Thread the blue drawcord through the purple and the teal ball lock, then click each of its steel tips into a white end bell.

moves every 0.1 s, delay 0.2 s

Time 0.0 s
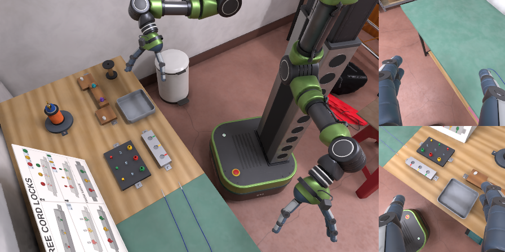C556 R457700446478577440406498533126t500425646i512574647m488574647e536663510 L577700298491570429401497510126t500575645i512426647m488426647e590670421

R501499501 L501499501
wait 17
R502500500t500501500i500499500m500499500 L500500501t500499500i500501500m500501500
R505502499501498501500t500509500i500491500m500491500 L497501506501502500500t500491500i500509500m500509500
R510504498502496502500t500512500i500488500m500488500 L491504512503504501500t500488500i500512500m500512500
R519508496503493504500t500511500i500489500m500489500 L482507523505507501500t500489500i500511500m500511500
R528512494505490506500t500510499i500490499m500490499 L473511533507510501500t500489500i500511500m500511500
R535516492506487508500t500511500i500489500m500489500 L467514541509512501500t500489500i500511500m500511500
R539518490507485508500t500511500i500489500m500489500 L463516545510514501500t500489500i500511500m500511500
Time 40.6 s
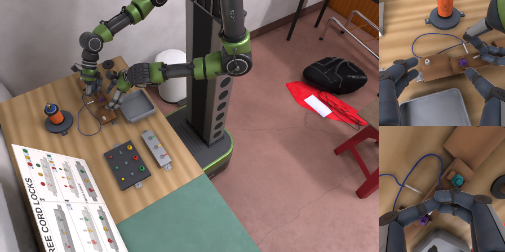C556 R395745462493600507524495597000t500489627i512498628m488499629e463669534 L415733440433571477476509597081t500549646i512452646m488452646e539667432

hold
hold
hold
hold
hold
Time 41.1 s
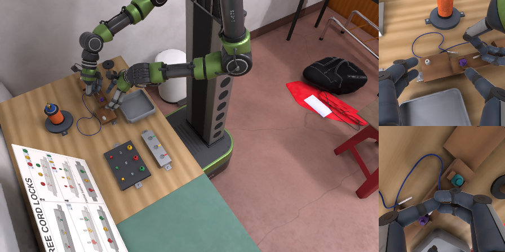C556 R395745462493600507524495597000t500489627i512498628m488499629e463669534 L415733440433571477476509597081t500549646i512452646m488452646e539667432

hold
hold
hold
hold
hold
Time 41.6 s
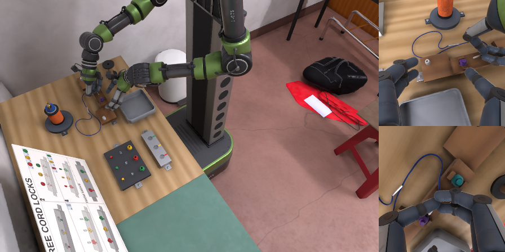C556 R395745462493600507524495597000t500489627i512498628m488499629e463669534 L415733440433571477476509597081t500549646i512452646m488452646e539667432

hold
hold
hold
hold
hold
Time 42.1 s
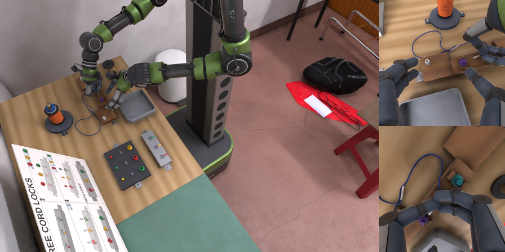C556 R395745462493600507524495597000t500489627i512498628m488499629e463669534 L415733440433571477476509597081t500549646i512452646m488452646e539667432

hold
hold
hold
hold
hold
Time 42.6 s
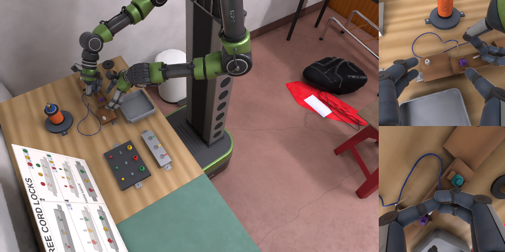C556 R395745462493600507524495597000t500489627i512498628m488499629e463669534 L415733440433571477476509597081t500549646i512452646m488452646e539667432

hold
hold
hold
hold
hold
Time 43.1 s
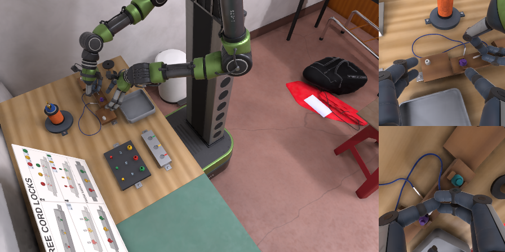C556 R395745462493600507524495597000t500489627i512498628m488499629e463669534 L415733440433571477476509597081t500549646i512452646m488452646e539667432

hold
hold
hold
hold
hold
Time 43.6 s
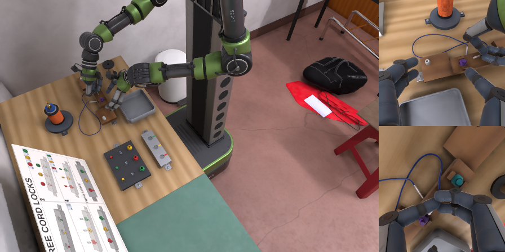C556 R395745462493600507524495597000t500489627i512498628m488499629e463669534 L415733440433571477476509597081t500549646i512452646m488452646e539667432

hold
hold
hold
hold
hold
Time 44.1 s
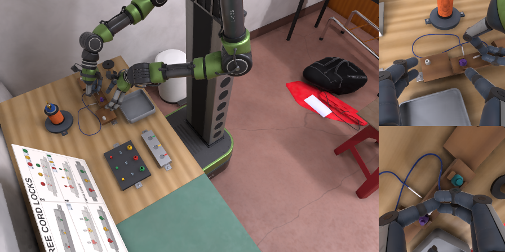C556 R395745462493600507524495597000t500489627i512498628m488499629e463669534 L415733440433571477476509597081t500549646i512452646m488452646e539667432

hold
hold
hold
hold
hold
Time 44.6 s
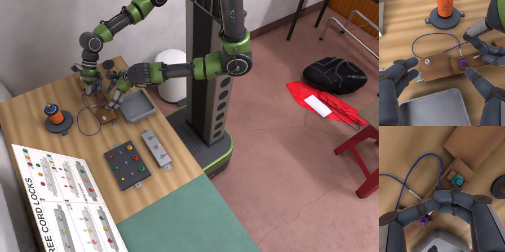C556 R395745462493600507524495597000t500489627i512498628m488499629e463669534 L415733440433571477476509597081t500549646i512452646m488452646e539667432

hold
hold
hold
R501500500502501500500 L497502499500500501500
R502500499504502500500 L492505497501499503500
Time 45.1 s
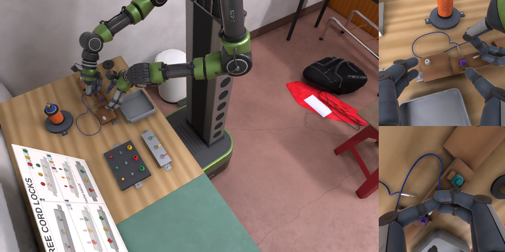C556 R395745462493600507524495597000t500489627i512498628m488499629e463669534 L415733440433571477476509597081t500549646i512452646m488452646e539667432

R503501498507503500500 L486508494502498504500
R504501497509504500500 L483512493502497505500
R505501497511504500500 L485513494502498505500
R505501496512505501500 L490513496
R505502497512504500500 L496511498
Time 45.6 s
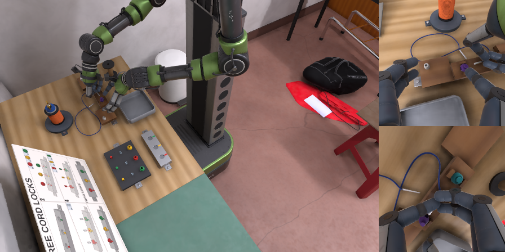C556 R396745461494599516527487595000t500489627i512498628m488499629e460669532 L411736438431568477473506596081t500549646i512452646m488452646e535668433

R505502497511504500500 L499508500
R504500496508503500500 L501506500
R505500496 L501505500
R505499495
R506500494
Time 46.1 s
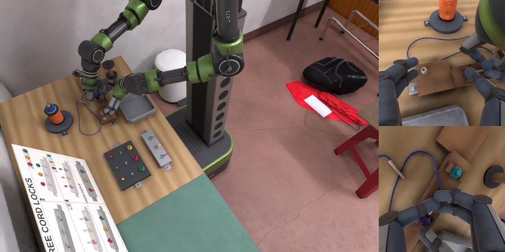C556 R397746460495595531532473591000t500489627i512498628m488499629e455670527 L409740438429567477473504596080t500549645i512452646m488452646e532669433

R506500492
R506500491
R505500491
R505500493 L501500501
R503499496 L502499501
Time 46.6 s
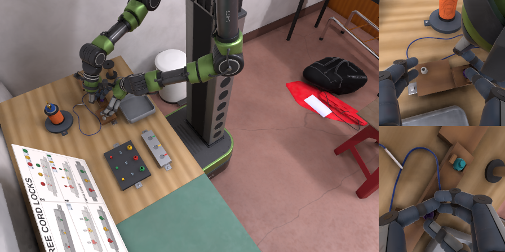C556 R400746457495595531533472590000t500489627i512498628m488499629e454670526 L409740438429567477473503596081t500549645i512452646m488452646e532669433

L502498501t500499500
hold
hold
hold
L501500500
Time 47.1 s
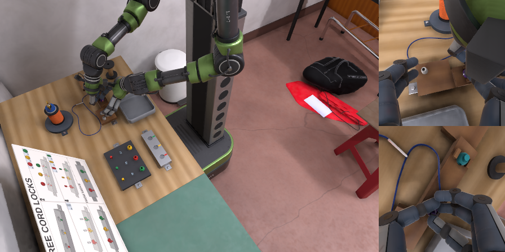C556 R400746456495595531533472590000t500489627i512498628m488499629e454670526 L409740438429567477473504596080t500548645i512452646m488452646e533669433

Lt500501500
hold
R501500500
hold
hold
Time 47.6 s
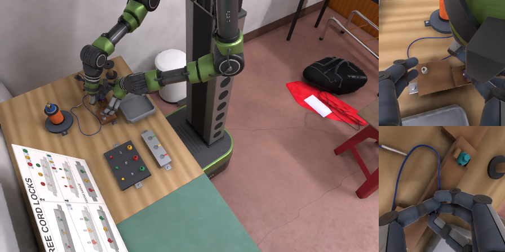C556 R400746456495595531533472590000t500489627i512498628m488499629e454670526 L409740438429567477473504596080t500549645i512452646m488452646e533669433

Rm500496497
Rt500504499i500502501m500500499
Rt500502501i500508502m500507500
Rt500500502i500511502m500510501
Rt500499502i500510502m500510501 Lt500501501
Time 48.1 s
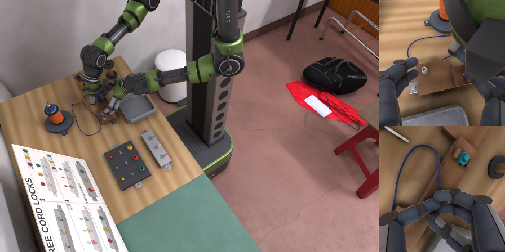C556 R400746456495595531533472590000t500490627i512500629m488500629e454670526 L409740438429567477473504596080t500549645i512452646m488452646e533669433

Rt500499502i500506501m500506501
Rt500499502
hold
hold
Rt500498501
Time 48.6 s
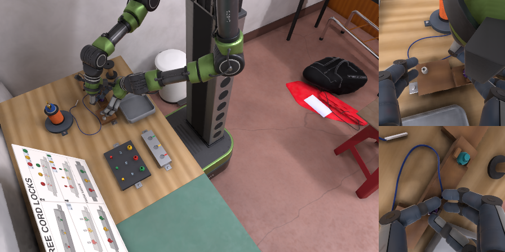C556 R401746455495595531533472590002t500490629i512509630m488509630e454670526 L409739438429567477473504596081t500550646i512452646m488452646e533669433

hold
R500501502496498499500 Lt500499499
R499502502492496498500
R498503503488494497500 L501500500
R497503503485493496500t500498501
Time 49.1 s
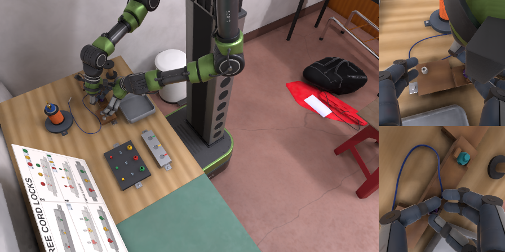C556 R400746456495596529531474591002t500490629i512510631m488509630e455670527 L409739438429567477473504596081t500550646i512452646m488452646e533669433

R495503504483492496500
R494502504482492496500
R495501504485493497500
R496500503489495498500t500499501
R497500502
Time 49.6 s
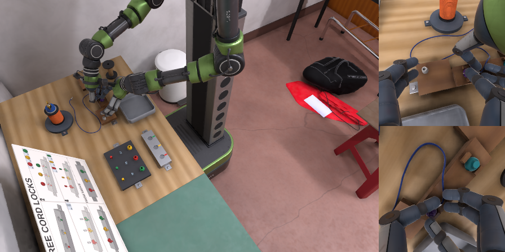C556 R399747456499600507520493598004t500489630i512510630m488510630e460669531 L409739438429567477473504596080t500549645i512452646m488452646e533669433

Lt500499501
hold
hold
Rt500501500
hold
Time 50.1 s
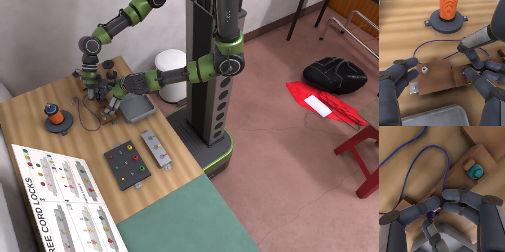C556 R398747456500600500517500599004t500488630i512510630m488510630e461669532 L409739438429567477473504596080t500549646i512452646m488452646e533669433

hold
Rt500500499
Rt500500499 Lt500500499
hold
Rt500505500i500496500m500496500
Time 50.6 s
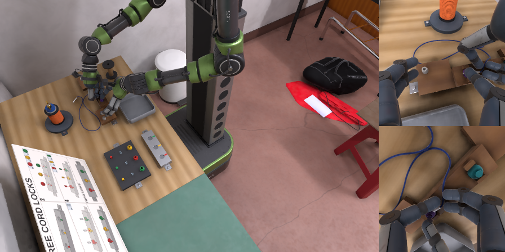C556 R398747456500600500517500599003t500489630i512510630m488510630e461669532 L409739438429567477473504596080t500549646i512452646m488452646e533669433

Ri500495500m500495500
Rt500505500i500495500 L501501500
Rt500505500i500495500m500495500 L501502500t500501501
Rt500505500i500495500m500495500 L501503500
Rt500503500i500498500m500497500 L500504500
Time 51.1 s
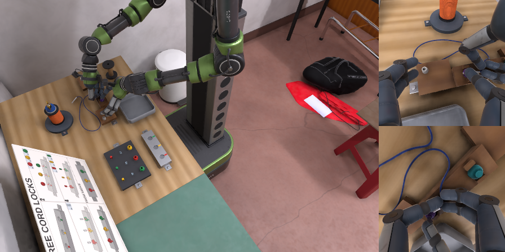C556 R398747457500600500517500599000t500494630i512505631m488506631e461669532 L409739438429567477473504596080t500549645i512452646m488452646e533669433

R501500500t500504497i500497498m500497498 L500504500
R502500498t500507495i500494496m500494496 Lt500499500
R503500496t500509493i500492495m500492495
R505499494m500493496
R506499492
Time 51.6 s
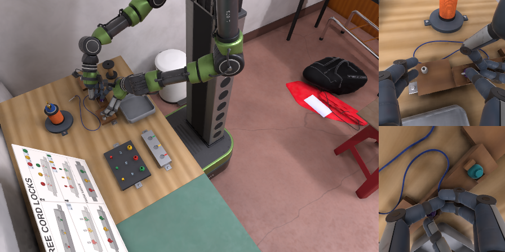C556 R398747456500600500517500599000t500496629i512503631m488503631e460669532 L409740438429567477473503596081t500550646i512452646m488452646e533669433

R505499493 L501500499
R503500494 L502497499t500499500
R502500497 L506493499
L511490499
Rt500507496i500495497m500495497 L515489499
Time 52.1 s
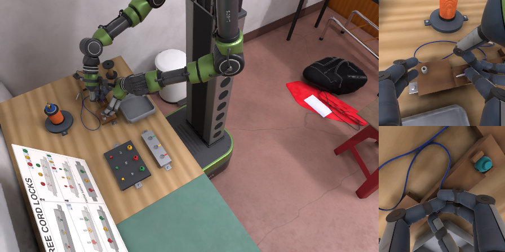C556 R400747453500600500517500599000t500497629i512502630m488503630e460669531 L410739437429567477473504596080t500549645i512452646m488452646e534668433

Rt500504498i500497498m500497498 L516491499
Ri500497499 L513495499
hold
Ri500496498
R501500500t500505497m500496498 L501499500
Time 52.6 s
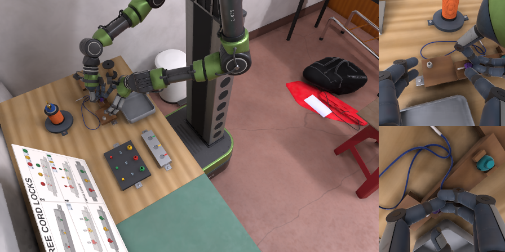C556 R400747453500600500517500599000t500497629i512503631m488503631e460669531 L414736437429567477473504596080t500549645i512452646m488452646e539667434

Rt500506496i500495497m500495497
Ri500494497
Rt500507496m500494497
Rt500508495i500493496m500493496
hold
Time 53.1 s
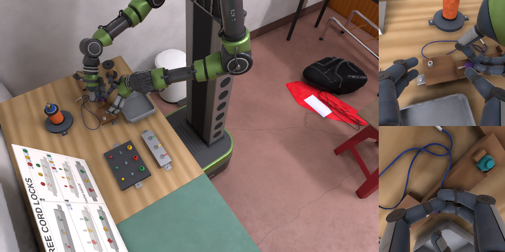C556 R400747453500600500517500599000t500497629i512502631m488503631e460669531 L415736437429567477473504596080t500549645i512452646m488452646e539667434

hold
hold
hold
hold
hold
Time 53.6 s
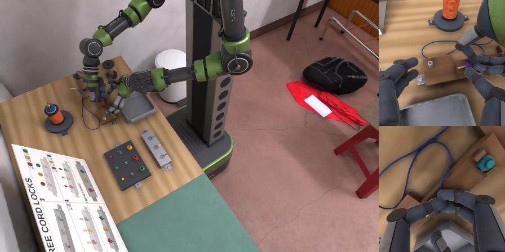C556 R400747453501600500517500599000t500498629i512502631m488503630e460669531 L415736437429567477473504596080t500549645i512452646m488452646e539667434

hold
hold
hold
hold
hold
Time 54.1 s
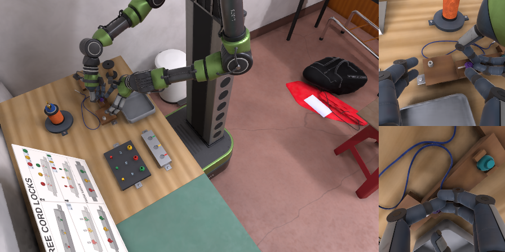C556 R400747453501600500517500599000t500498629i512502631m488503630e460669531 L415736437429567477473504596080t500549645i512452646m488452646e539667434

hold
hold
hold
hold
hold
